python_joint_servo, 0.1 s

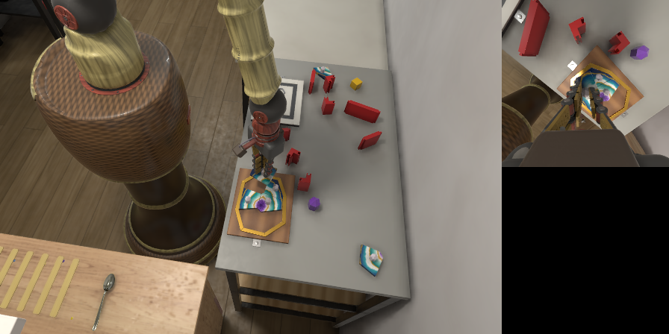R joints 25 18 46 101 1 15 -63, 435 -185 954, 1 0 -100, 62 -79 0, 14. Torso joints 418. Base. Camera 398 -677 1792, 0 51 -86, 100 1 0
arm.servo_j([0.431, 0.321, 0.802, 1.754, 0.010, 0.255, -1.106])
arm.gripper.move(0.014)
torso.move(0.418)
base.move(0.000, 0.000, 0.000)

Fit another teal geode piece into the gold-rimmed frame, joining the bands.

arm.servo_j([0.448, 0.324, 0.816, 1.767, -0.003, 0.233, -1.285])
arm.gripper.move(0.000)
